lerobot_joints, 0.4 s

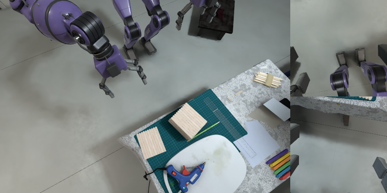R joints 36 66 7 117 58 -76 33, 609 -328 135, 45 15 -88, 0 -99 -17, 128. L joints 104 60 -61 127 81 -96 90, 486 47 190, 0 0 -100, 0 -100 0, 128. Torso joints 187. Camera 835 -366 638, -30 15 -94, 47 88 -1
{"right_j1.pos": 36.4, "right_j2.pos": 65.5, "right_j3.pos": 7.1, "right_j4.pos": 117.1, "right_j5.pos": 58.5, "right_j6.pos": -75.7, "right_j7.pos": 33.5, "right_grip.pos": 100, "left_j1.pos": 103.9, "left_j2.pos": 59.5, "left_j3.pos": -61.4, "left_j4.pos": 127.3, "left_j5.pos": 81.1, "left_j6.pos": -96.4, "left_j7.pos": 89.9, "left_grip.pos": 100, "t1.pos": 187.4}

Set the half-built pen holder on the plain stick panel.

{"right_j1.pos": 51.9, "right_j2.pos": 57.7, "right_j3.pos": -6.8, "right_j4.pos": 108.1, "right_j5.pos": 46.8, "right_j6.pos": -70.1, "right_j7.pos": 28.1, "right_grip.pos": 100, "left_j1.pos": 103.8, "left_j2.pos": 59.6, "left_j3.pos": -61.4, "left_j4.pos": 127.3, "left_j5.pos": 81.1, "left_j6.pos": -96.3, "left_j7.pos": 89.8, "left_grip.pos": 100, "t1.pos": 187.7}
